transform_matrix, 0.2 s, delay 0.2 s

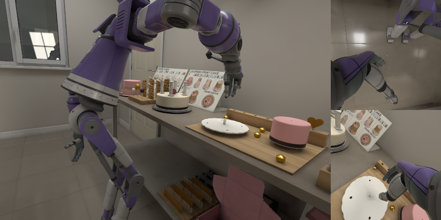R 380 -409 975, 0 0 -100, 96 28 0, 38, tips 15 20 125, 24 73 126, 6 73 126, -10 40 66. L -192 225 534, -69 -60 -40, -40 -14 91, 96, tips 15 12 123, 21 -106 124, 4 -106 125, -13 -107 122. Base. Camera -303 -889 1079, 56 79 -24, 82 -57 6
right matrix: -0.280 0.960 0.000 0.380 0.960 0.280 0.001 -0.409 0.001 0.001 -1.000 0.975; gripper: 0.038; thumb: 0.015 0.020 0.125; index: 0.024 0.073 0.126; middle: 0.006 0.073 0.126; ring: -0.010 0.040 0.066
left matrix: 0.605 -0.400 -0.688 -0.192 -0.783 -0.144 -0.605 0.225 0.143 0.905 -0.401 0.534; gripper: 0.096; thumb: 0.015 0.012 0.123; index: 0.021 -0.106 0.124; middle: 0.004 -0.106 0.125; ring: -0.013 -0.107 0.122
base: 0.000 0.000 0.000

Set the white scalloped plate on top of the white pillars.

right matrix: -0.279 0.960 0.001 0.380 0.960 0.279 0.002 -0.408 0.001 0.002 -1.000 0.897; gripper: 0.039; thumb: 0.015 0.019 0.125; ring: -0.010 0.041 0.065
left matrix: 0.605 -0.403 -0.687 -0.192 -0.783 -0.145 -0.604 0.225 0.144 0.904 -0.403 0.534
